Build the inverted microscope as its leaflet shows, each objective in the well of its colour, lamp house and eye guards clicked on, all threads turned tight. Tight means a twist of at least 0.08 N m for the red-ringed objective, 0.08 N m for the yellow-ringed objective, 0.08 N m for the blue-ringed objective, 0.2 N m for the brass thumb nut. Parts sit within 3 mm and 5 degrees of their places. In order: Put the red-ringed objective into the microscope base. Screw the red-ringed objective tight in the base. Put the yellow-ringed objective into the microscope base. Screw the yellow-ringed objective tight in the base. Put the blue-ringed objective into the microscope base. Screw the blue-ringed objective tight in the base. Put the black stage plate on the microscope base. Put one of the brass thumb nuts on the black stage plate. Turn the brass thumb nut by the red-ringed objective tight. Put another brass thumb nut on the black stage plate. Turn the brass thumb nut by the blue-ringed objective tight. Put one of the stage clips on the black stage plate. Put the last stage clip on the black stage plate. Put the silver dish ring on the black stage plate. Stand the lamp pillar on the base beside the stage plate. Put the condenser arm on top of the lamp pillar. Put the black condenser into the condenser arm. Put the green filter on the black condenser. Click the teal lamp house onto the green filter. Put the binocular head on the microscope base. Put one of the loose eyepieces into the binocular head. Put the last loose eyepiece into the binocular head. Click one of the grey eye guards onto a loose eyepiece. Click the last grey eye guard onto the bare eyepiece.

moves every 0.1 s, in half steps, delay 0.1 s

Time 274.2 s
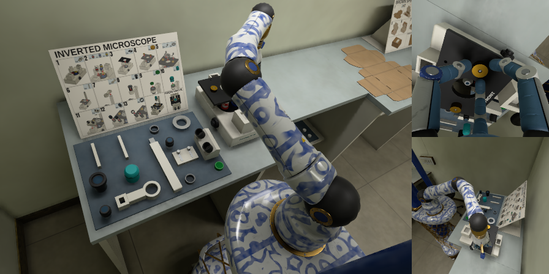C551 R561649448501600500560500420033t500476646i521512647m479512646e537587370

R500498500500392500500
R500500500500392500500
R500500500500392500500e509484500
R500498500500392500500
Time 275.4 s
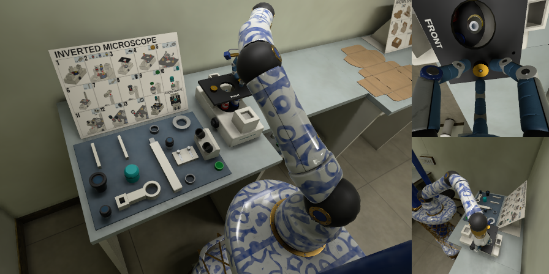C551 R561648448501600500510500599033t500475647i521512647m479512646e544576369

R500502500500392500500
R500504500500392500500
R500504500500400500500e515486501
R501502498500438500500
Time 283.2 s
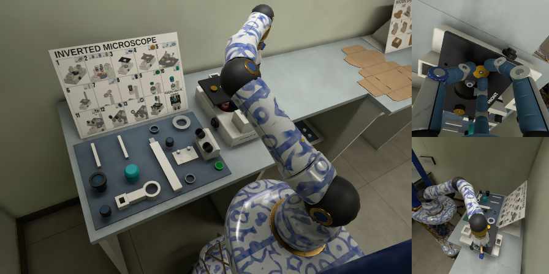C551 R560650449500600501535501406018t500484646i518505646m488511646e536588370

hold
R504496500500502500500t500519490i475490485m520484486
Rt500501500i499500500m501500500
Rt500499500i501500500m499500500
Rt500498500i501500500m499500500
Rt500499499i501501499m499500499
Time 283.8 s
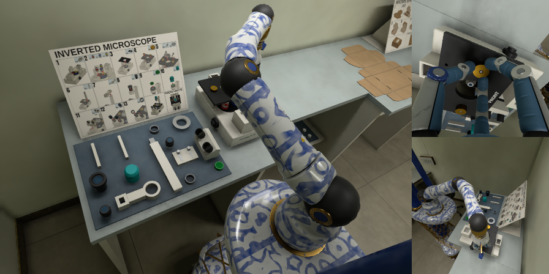C551 R561649449500600501534501406023t500481647i520505647m486513647e536588370

Rt500499499i502501500m499501499
Rt500495499i503504500m495501499
Rt500494500i502505501m493500500
Rt500496500i501505500
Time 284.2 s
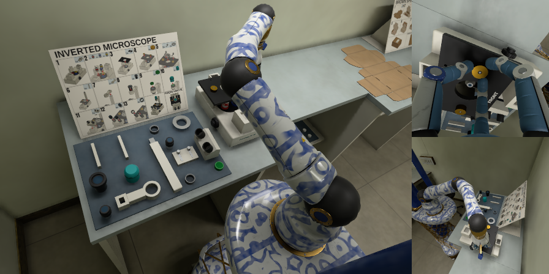C551 R561649449500600501533501406029t500478646i521507646m483514646e536588370

Ri500504500
Rm499499500
hold
R500498500
hold
R498488495500498500500e496500498
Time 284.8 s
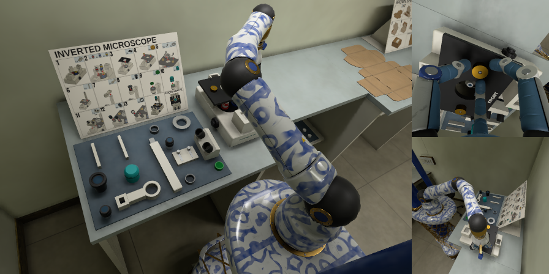C551 R561649449500600501533501406034t500475646i522512646m478513646e536588370

R494470486500492500500e493488488
R484468464500474500500e480476468
R473480436500448500500e462468442
R465494421498428499500e457464428
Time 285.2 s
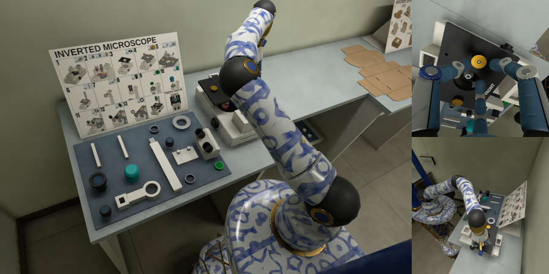C551 R559644443500600501547501412034t500475646i522512646m478513646e531583363

R467500422498422499500e464464427
R470502428498422499500e472466429
R470504432498422499500e481468433
R471504435498422499500e487468436
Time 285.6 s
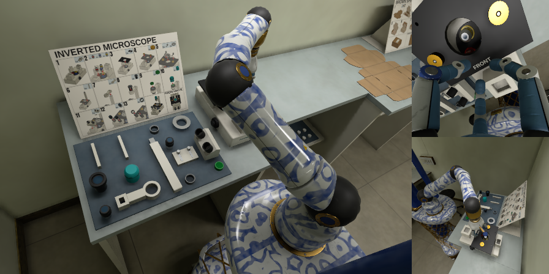C551 R551644426500600501588500453034t500475646i522512646m478513646e525576347

R474504439500422500500e494466439
R472504442500422500500e499464442
R471502444498422499500e505466444
R470502448498424499500e507468448
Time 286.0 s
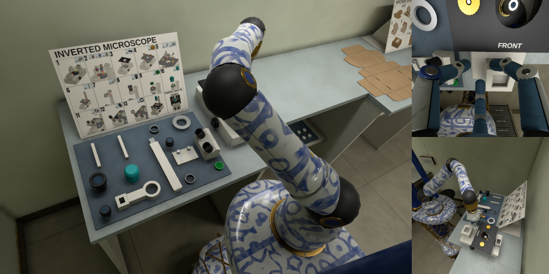C551 R545645413500600501599500512034t500475646i522512646m478513646e524568333

R467504449500424500500e511468450
R464504451500422500500e514468453
R462504455498422499500e517470459
R458504458498424499500e519472465
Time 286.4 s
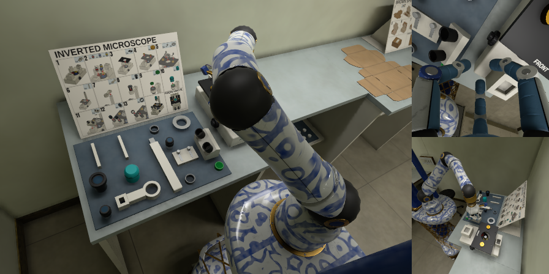C551 R538646403500600501580500560034t500475646i522512646m478513646e526562324

R457502461500424500500e520476468
R454502462500422500500e520478472
R451504463500422500500e518480477
R448504466499424502500e517482484
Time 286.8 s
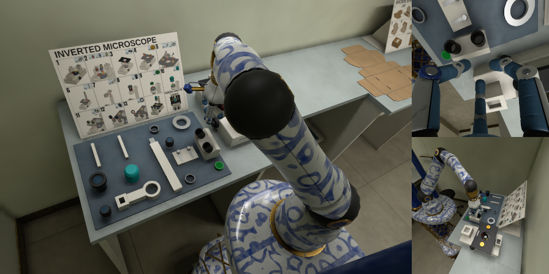C551 R527647393500600500525499597034t500475646i522512646m478513646e531556315

R445504467499424502500e515484487
R445508467500424500500e513488491
R444512464500424500500e510492494
R446522465500422500500e504498497
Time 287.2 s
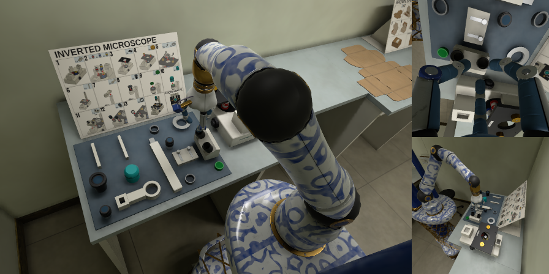C551 R514649385500600500466500594034t500475646i522512646m478513646e534553313

R449538469499422502500e496504505
R460556476499426502500e489512514
R479572488499428502500e484516523
R494572495499444502500
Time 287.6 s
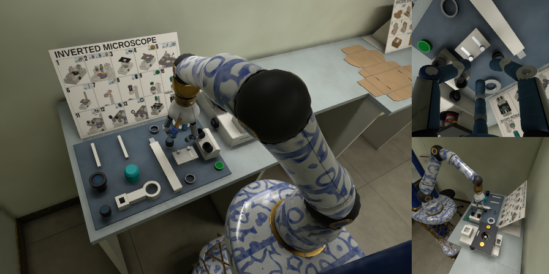C551 R505657380500600500424500565034t500475646i522512646m478513646e533554314

R498558499500468500500
R500536500500486500500
R503514499
hold
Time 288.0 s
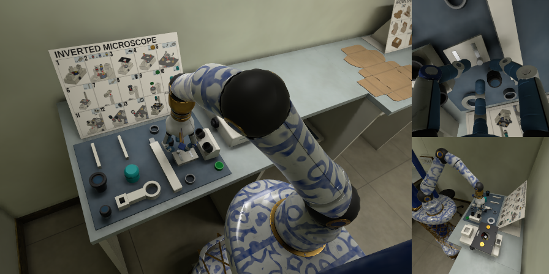C551 R504670379500600499408501540034t500475646i522512646m478513646e529558319

hold
R500500500
R500500500502496501500
R500500500502486501500
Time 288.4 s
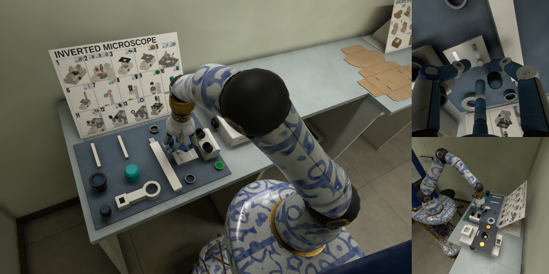C551 R504670379500600500408500540034t500475646i522512646m478513646e529558319

R500504500502486501500
R501512503
R502522501
R500534500
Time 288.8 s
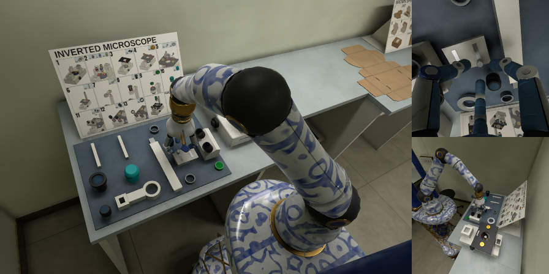C551 R504672379500600501406499533034t500475646i522512646m478513646e529559320

R500532500
R500520500
hold
hold
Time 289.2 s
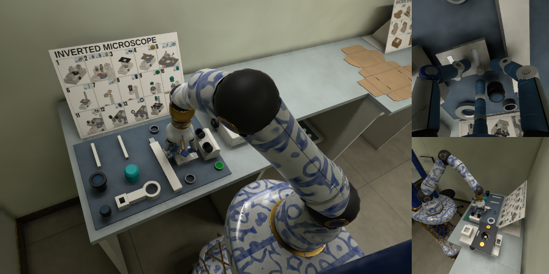C551 R504678379500600501406499533034t500475646i522512646m478513646e527561322

R500500500
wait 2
Rt500504500i496498500m504498500
hold
Rt500504500i496498500m504498500
Rt500504500i499500500m504498500
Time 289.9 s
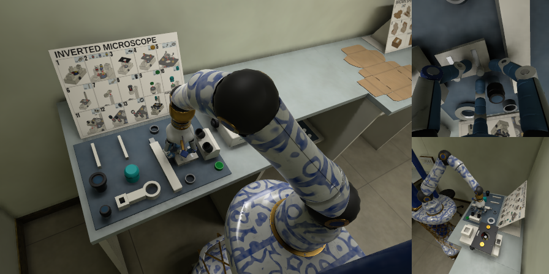C551 R504678379500600501406499533029t500477646i520511647m480511646e527561322

Rt500504500m504498500
Rt500504500m504498500
Rt500504500m504498500
Rt500504500m504497500
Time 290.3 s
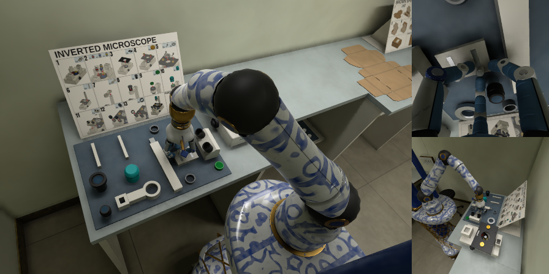C551 R504678379499600501406499533022t500483646i519511647m485509647e527561322

Rt500504500m504497500
Rt500504500m504497500
Rt500504500m505497500
Rt500502499i496498498m504498498
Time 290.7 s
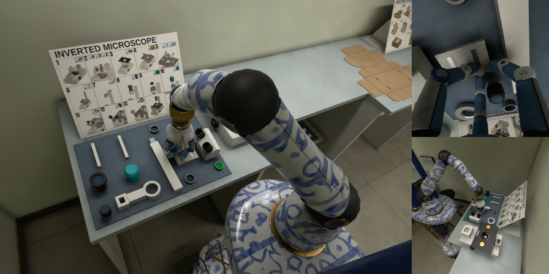C551 R504678379500600501406499533017t500486647i519511647m488507647e527561322

Rt500506496i490494495m509494494
Rt500511493i484491492m515491489
Rt500508495i490494495m511492492
Rt500506497i496497498m508494495
